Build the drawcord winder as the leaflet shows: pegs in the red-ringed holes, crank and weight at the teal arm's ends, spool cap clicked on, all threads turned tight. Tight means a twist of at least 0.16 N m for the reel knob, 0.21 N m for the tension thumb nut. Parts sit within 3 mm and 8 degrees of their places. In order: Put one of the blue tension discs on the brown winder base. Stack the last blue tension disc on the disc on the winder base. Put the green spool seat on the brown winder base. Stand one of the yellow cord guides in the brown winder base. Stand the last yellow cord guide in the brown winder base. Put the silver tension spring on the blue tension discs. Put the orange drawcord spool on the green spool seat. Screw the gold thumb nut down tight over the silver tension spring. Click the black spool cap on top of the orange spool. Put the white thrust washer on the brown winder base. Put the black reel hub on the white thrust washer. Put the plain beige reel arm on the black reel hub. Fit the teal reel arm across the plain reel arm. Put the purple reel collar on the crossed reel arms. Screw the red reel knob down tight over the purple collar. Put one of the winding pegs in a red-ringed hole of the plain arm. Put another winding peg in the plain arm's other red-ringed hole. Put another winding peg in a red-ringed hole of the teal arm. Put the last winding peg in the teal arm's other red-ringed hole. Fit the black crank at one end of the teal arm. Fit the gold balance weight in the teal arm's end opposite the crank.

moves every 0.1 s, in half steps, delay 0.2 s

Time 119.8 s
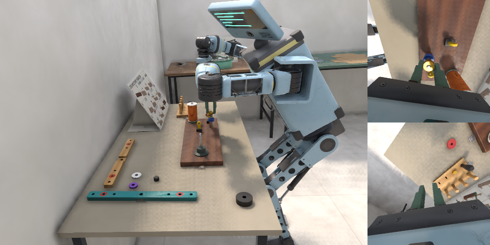C522 R526605678500600501446500416020e580570730 L526628584500600500407500538026e519573508

L498500499500532500500
L498500499500522500500
L498500499500514500500
hold
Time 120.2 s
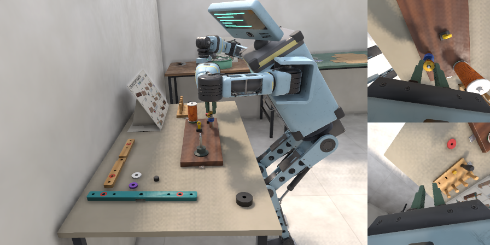C522 R526605678500600501446500416020e580571730 L526628584500600500420500560026e519573507

hold
L500500500499502502520
hold
L500500500500500500500
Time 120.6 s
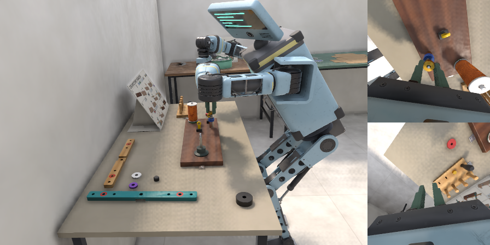C522 R526605678500600501446500416020e580571730 L526628584500600500421500562030e519573508

hold
L500496500
L498480496
L493464489500496500500
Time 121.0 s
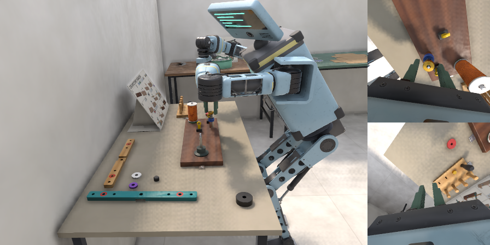C522 R526606678500600501446500416020e580571730 L526628584500600500422500562046e519573508

L479460469500484500500
L464466444500470500500
L449478418500458500500e527486421
L438488403500452500500e535494412
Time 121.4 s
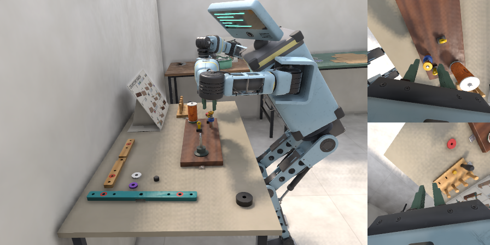C522 R526606678500600501446500416020e580571730 L522620577499600500415500552046e522569500

L433496397500448500500e539502416
L434504395498448499500e541504423
L436510396498448499500
L434512398500448500500
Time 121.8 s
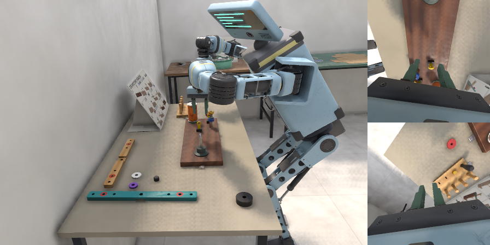C522 R526605678500600501446500416020e580571730 L508618555500600500401500516046e530569481

L433516397500448500500
L434518395499448502500
L436520396499448502500e527508468
Re500498500 L436520399500450500500e525502474
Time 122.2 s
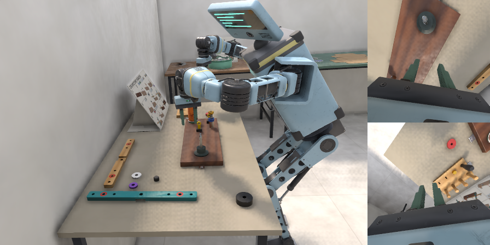C522 R526606678500600501446500416020e580571730 L493622532500600501403501476046e539572470

L436522399500450500500
L436526399499450502500
L436536399497450500500
L434536401499450502500
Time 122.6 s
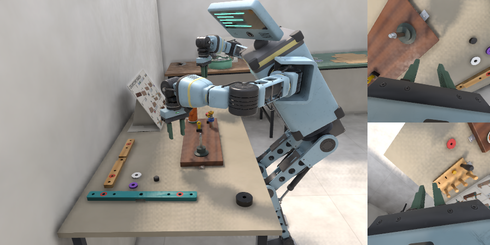C522 R526606678500600501446500416020e580571730 L480627509501600501420501440046e543574465

L438540403499450502500e487512513
L442544407499452502500e482512519
L449550424499462502500
L461554441499472502500
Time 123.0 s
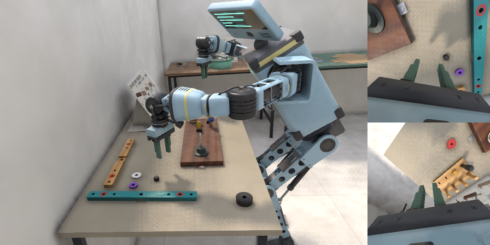C522 R526605678500600501446500416020e580571730 L466635487500600502448502415046e541577468

L476548469499484502500
L489538491499494502500
L497524500
L499512502499500502500
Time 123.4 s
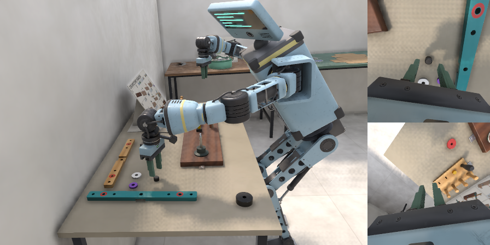C522 R526606678500600501446500416020e580571730 L461646478500600501461502408046e537582472

hold
L499502502
hold
hold
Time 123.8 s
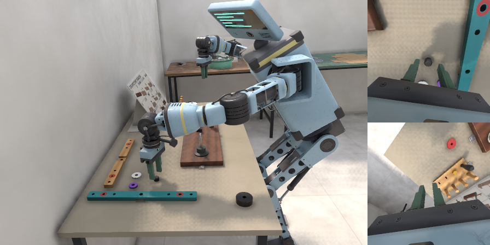C522 R526605678500600501446500416020e580571730 L461648478500600501461501408046e537583472

hold
L500518503
L500534503
L499526502
L500508500
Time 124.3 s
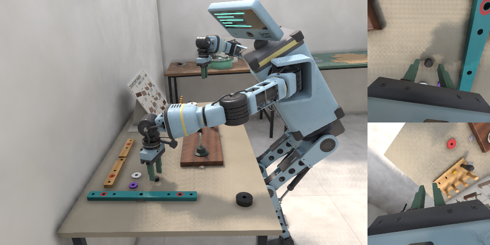C522 R526606678500600501446500416020e580571730 L461651479500600501461501408046e537585473

hold
hold
L500500500500500500460
L500500500500500500460
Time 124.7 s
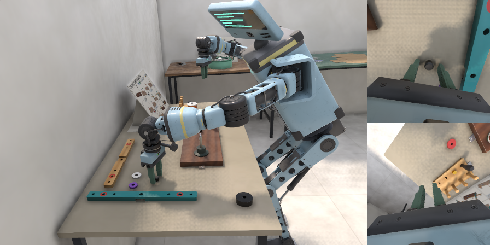C522 R526605678500600501446500416020e580571730 L461652479500600501461501408046e537585473

L500500500500500500460
hold
hold
hold
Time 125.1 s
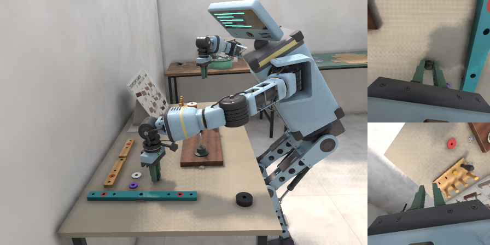C522 R526606678500600501446500416020e580571730 L460652479500600501461501408021e537585473

L500496503
L502478507
L506458518
L515444547e510468485
L525438576e509466486
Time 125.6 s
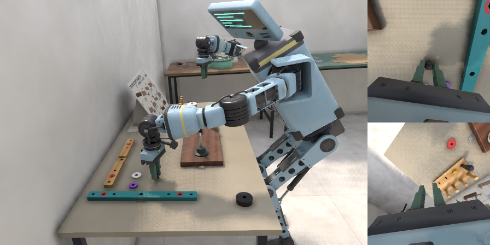C522 R526606678500600501446500416020e580571730 L461648481500600501461501408021e537583472

L531440594e506472492
L535446602e500476500
L536452606e494480508
L538456607e486480517
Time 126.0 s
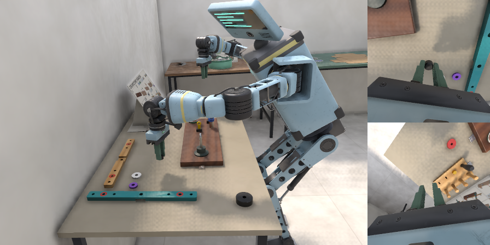C522 R526606678500600501446500416020e580571730 L467634500499600500461500408021e539577470

L537456609
L537460609
L537462612
L537464612e472482542
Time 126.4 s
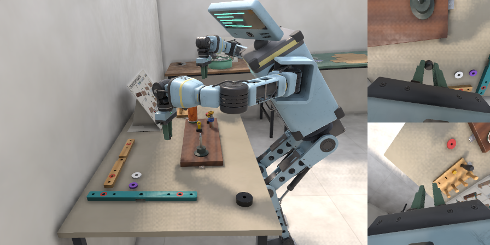C522 R526605678500600501446500416020e580571730 L475625524500600500461500408021e535573475

L537466612e469474552
L538466610
L538468610
L538472610
